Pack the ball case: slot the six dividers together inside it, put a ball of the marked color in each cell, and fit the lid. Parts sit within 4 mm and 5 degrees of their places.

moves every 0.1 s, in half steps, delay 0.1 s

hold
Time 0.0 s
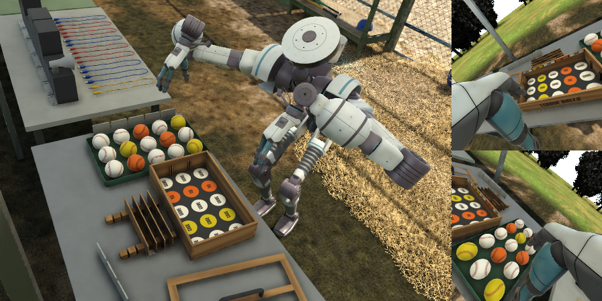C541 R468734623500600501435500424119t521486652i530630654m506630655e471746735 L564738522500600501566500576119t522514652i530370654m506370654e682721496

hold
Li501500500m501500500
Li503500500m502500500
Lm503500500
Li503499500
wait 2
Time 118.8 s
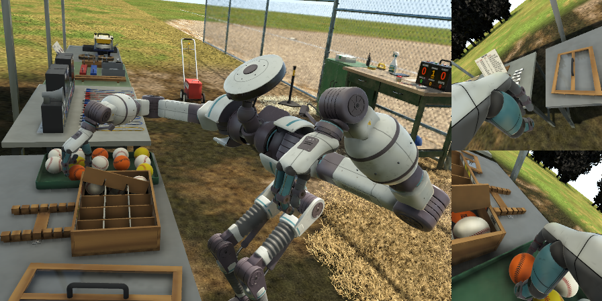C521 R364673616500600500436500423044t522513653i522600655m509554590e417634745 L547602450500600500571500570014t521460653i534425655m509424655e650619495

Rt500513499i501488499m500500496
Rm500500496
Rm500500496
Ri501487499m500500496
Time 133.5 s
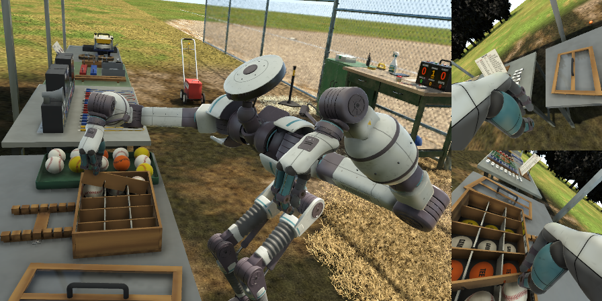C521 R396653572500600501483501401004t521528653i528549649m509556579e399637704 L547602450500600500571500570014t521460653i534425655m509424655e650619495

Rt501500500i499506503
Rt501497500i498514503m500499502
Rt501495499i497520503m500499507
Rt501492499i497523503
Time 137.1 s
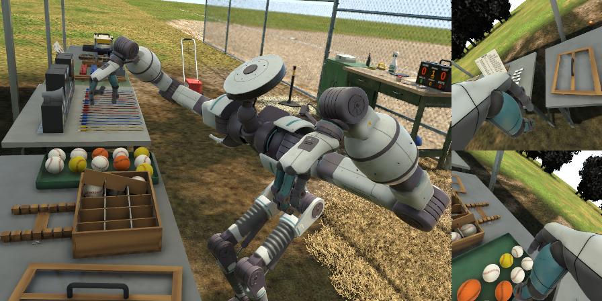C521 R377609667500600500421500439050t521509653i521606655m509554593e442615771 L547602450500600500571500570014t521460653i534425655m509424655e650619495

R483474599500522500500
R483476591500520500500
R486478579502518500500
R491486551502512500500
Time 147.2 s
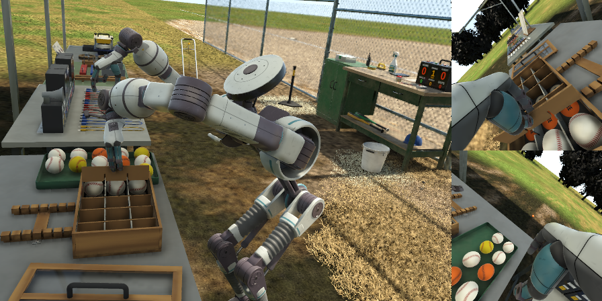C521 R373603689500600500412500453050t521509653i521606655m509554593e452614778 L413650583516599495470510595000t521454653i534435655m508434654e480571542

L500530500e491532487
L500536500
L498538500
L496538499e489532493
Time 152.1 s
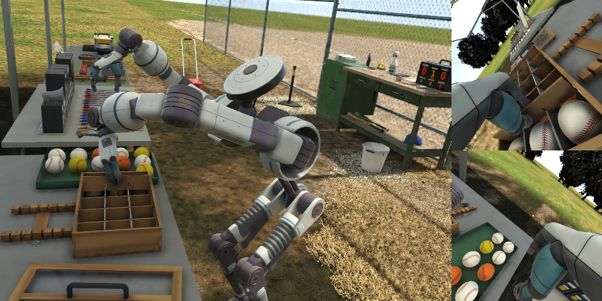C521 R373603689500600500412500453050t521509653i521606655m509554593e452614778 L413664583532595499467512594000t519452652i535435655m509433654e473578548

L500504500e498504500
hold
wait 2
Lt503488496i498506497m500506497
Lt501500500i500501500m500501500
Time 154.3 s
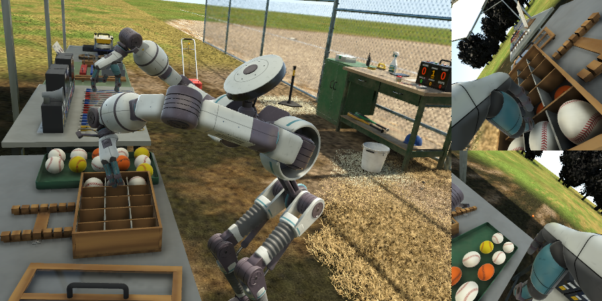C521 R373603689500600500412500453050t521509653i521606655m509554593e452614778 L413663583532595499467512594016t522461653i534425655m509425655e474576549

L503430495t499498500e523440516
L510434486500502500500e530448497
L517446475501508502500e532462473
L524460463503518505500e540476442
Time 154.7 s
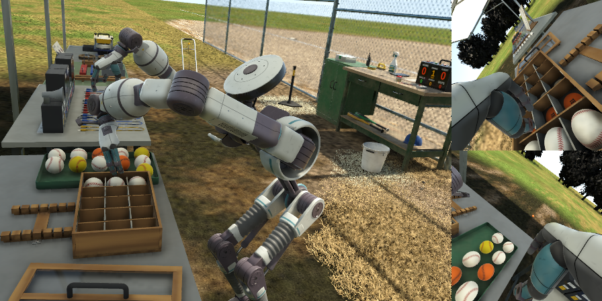C521 R373603689500600499412499453050t521509653i521606655m509554593e452614778 L414649581531595498469512594015t521460654i534425655m509425655e480565548

L532466448504528509500e555474421
L541470438505532512500e572466413
L547468431507534512500e584468406
L549468430507534512500e588484399
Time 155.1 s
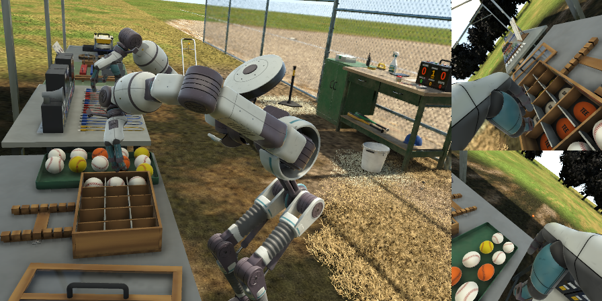C521 R373603689500600499412500453050t521509653i521606655m509554593e452614778 L422642569523597496489507599014t521460654i534425655m509425655e495558530

L548468428505534512500
L548470426505534512500
L548470426507534512500
L550468426507534512500e619500415
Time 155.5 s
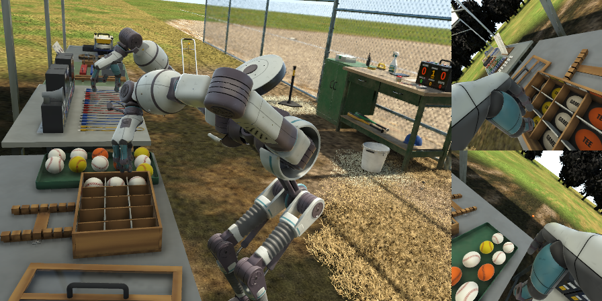C521 R373603689500600499412499453050t521509653i521606655m509554593e452614778 L432635554513599496515502599014t521460654i534425655m509425655e517557509

L554468425506534510500e628506419
L561470423506532510500e638518420
L567470418505532512500e650532421
L573472418506528510500e646556422
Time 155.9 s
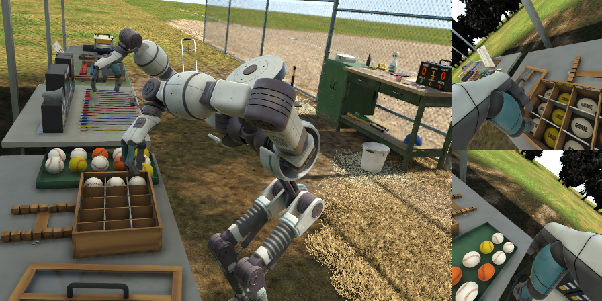C521 R373603689500600499412499453050t521509653i521606655m509554593e452614778 L444628537504600498539500592014t521460654i534425655m509425655e547560491

L576474420505520505500e622590426
L578476423502512500500e603604436
L577480425500508500500e601590454
L580482430500506498500e601574468
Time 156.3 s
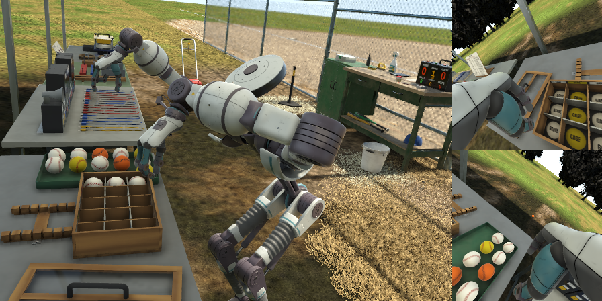C521 R373603689500600499412499453050t521509653i521606655m509554593e452614778 L460622521500600500552500585014t521460654i534425655m509425655e573580478

L586480431500506498500e602566481
L586480431500506498500
L584482431500506498500
L584482431499506498500e600554503
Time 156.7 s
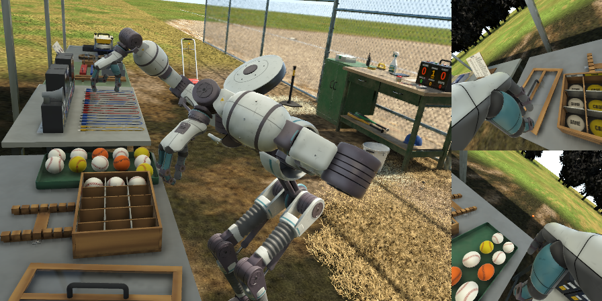C521 R373603689500600499412499453050t521509653i521606655m509554593e452614778 L478618505500600501557500582014t521460654i534425655m509425655e596593475

L584482431498506500500
L584482431500508500500
L583480433500508498500
L583480433500506498500
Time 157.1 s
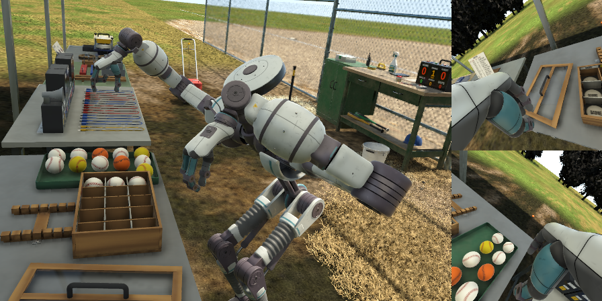C521 R373603689500600499412499453050t521509653i521606655m509554593e452614778 L497614490500600500561500579014t521460654i534425655m509425655e618604479

L584482431500506500500
L584482431500506500500
L586482431500506498500
L584480431500508498500
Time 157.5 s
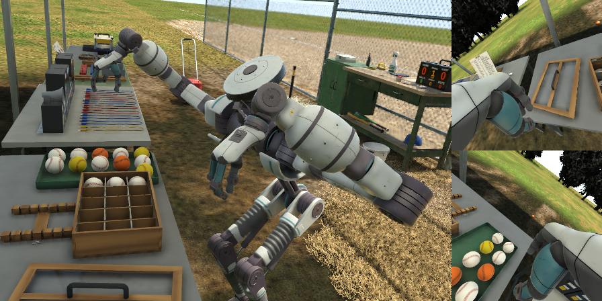C521 R373603689500600499412499453050t521509653i521606655m509554593e452614778 L515610475500600500565500576014t521460654i534425655m509425655e635612485

L584480431500508500500
L583480433500506500500
L583482433498506500500
L579484436498506500500
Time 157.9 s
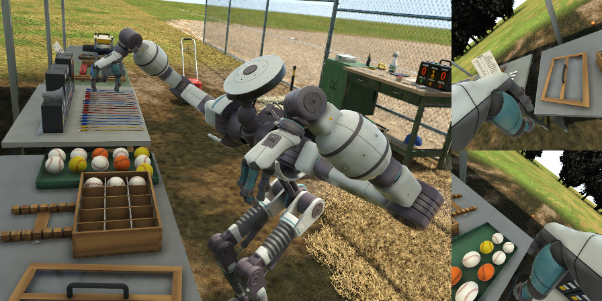C521 R373603689500600499412499453050t521509653i521606655m509554593e452614778 L533605460500600501569500572014t521460654i534425655m509425655e646617492

L570484444500506498500
L549488461
L521494483
L503500497498500500500
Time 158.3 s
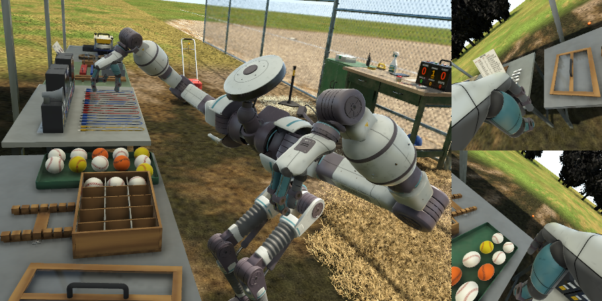C521 R373603689500600500412499453050t521509653i521606655m509554593e452614778 L547602450500600501572500569014t521460654i534425655m509425655e650619495

hold
hold
R513520483500496500500
R525544465500490500500
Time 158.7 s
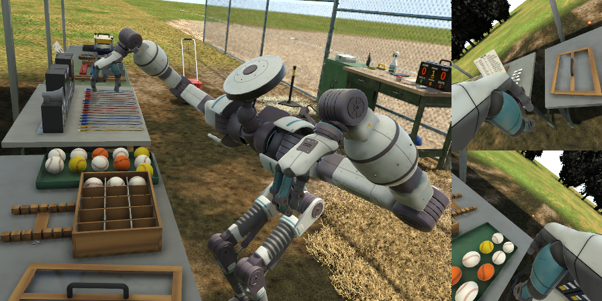C521 R373603689500600500412499453050t521509653i521606655m509554593e453614778 L546602450500600500572500569014t521460654i534425655m509425655e650619495

R534560455500486500500
R540568448500484500500
R541572444500482500500
R542572443499482498500
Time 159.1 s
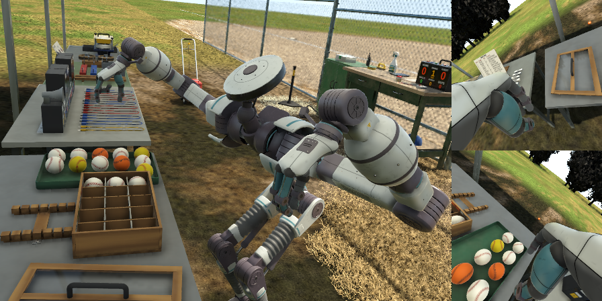C521 R381617678499600501417500444050t521509653i521606655m509554593e458613781 L546603450500600500572500569014t521460654i534425655m509425655e650619495

R544574443499482498500
R543574445498482500500
R543572445498482500500
R541572444498482500500e496506499
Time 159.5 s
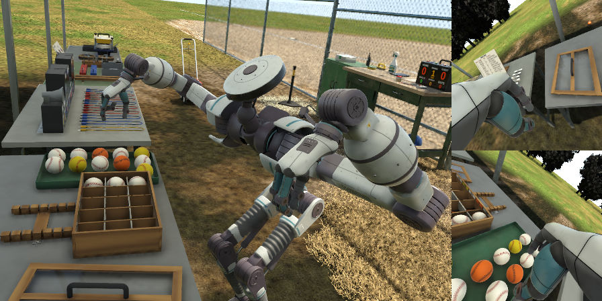C521 R391633666500600501426500433050t521509653i521606655m509554593e460612782 L546603450500600500572500569014t521460654i534425655m509425655e650619495

R539572444500482500500
R539570446500482500500 L498500500
R531566458498486500500
R522558471498492500500
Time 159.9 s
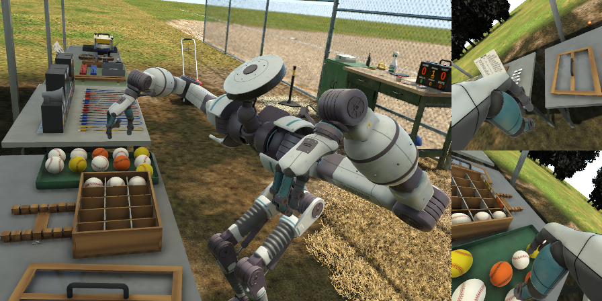C521 R399648655500600501435501424050t521509653i521606655m509554593e457613781 L546603450500600500572500569014t521460654i534425655m509425655e650619495

R514552485498496500500
R506546491
R503528497
hold
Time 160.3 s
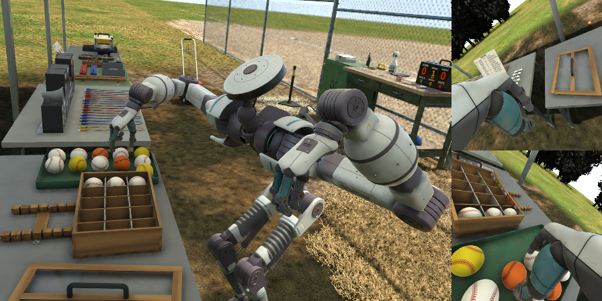C521 R402659652500600500437500422050t521509653i521606655m509554593e457612781 L546602450500600500572500569014t521460654i534425655m509425655e650619495

R500500502
hold
R500500500
hold
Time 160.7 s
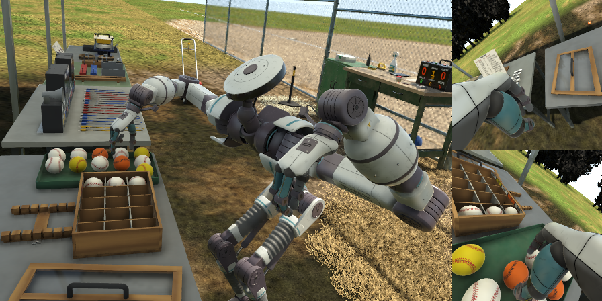C521 R402659652500600500437500422050t521509653i521606655m509554593e458612781 L546602450500600500572500569014t521460654i534425655m509425655e650619495

R498510500
R498530501502498500500
R498544501
R498548501e500506500
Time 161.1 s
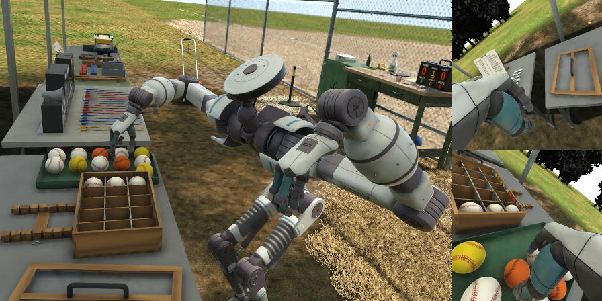C521 R402665652500600501438501422050t521509653i521606655m509554593e457612781 L546602450500600500572500569014t521460654i534425655m509425655e650619495

R496542501
R498536501
R500528500
hold
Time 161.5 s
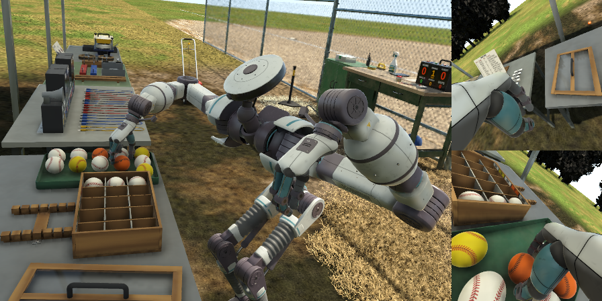C521 R401673652500600501438501422050t521509653i521606655m509554593e457613781 L546602450500600500572500569014t521460654i534425655m509425655e650619495

R500502500
hold
Rt500504500i500496500
Rt500506500i500495500
Ri500495500
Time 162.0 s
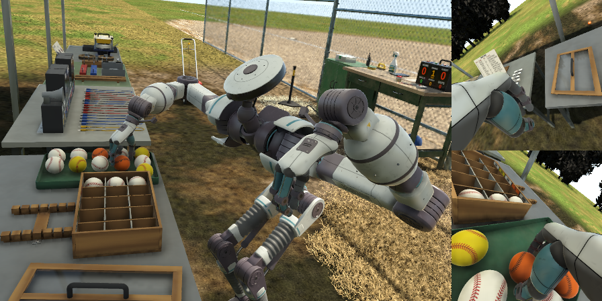C521 R401673652500600500438500422048t521511653i521604655m509554593e457613781 L546602450500600500572500569014t521460654i534425655m509425655e650619495

Rt500505500i500495500
Rt500503500i500497500
Rt501507500i501493500m500500497
Rt501512499i502488499m500499496
hold
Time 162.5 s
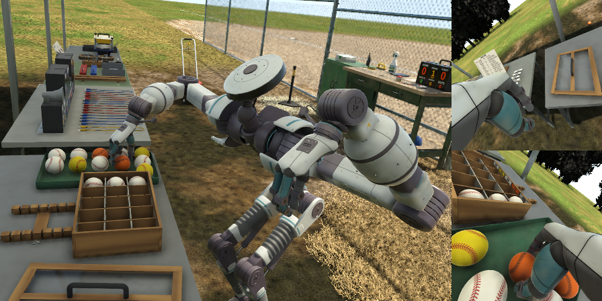C521 R401673652500600500438500422043t522514653i521601655m509554590e457613781 L546602450500600500572500569014t521460654i534425655m509425655e650619495

Rt500513499i501487499m500500496
Rm500500496
Rm500500496
Rm500500496
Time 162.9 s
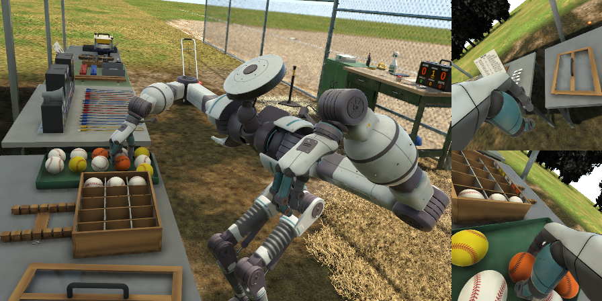C521 R401673652500600500438500422042t521514653i521600654m509554586e457613781 L546602450500600500572500569014t521460654i534425655m509425655e650619495

hold
R500484500m500500496
R500454500
R501424496m500501497
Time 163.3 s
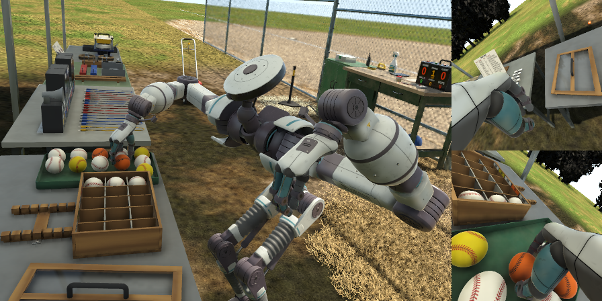C521 R401669652500600500438500422042t521514653i521600654m509554581e458612781 L546602450500600500572500569014t521460654i534425655m509425655e650619495

R501402488
R499406465500496500500
R496428435500488500500t501513499m500501499
R492458409500482500500
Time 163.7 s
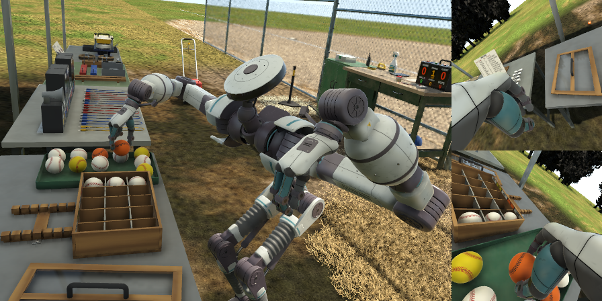C521 R401650645500600500441500419043t521514653i521600654m509555579e448615775 L547602450500600500572500569014t521460654i534425655m509425655e650619495

R491484392500480498500
R492496386500480500500
R494500387500480500500e400528398
R493500389500480500500
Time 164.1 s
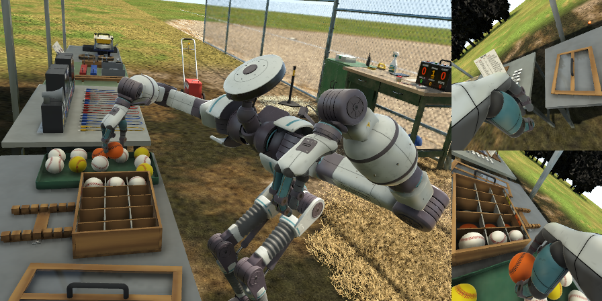C521 R399648621500600501454501411043t521514653i521600654m509556579e424622755 L546602450500600500572500569014t521460654i534425655m509425655e650619495

R494498387500480502500
R494500387500480502500
R493500389498480500500
R493500389498480500500e446512395
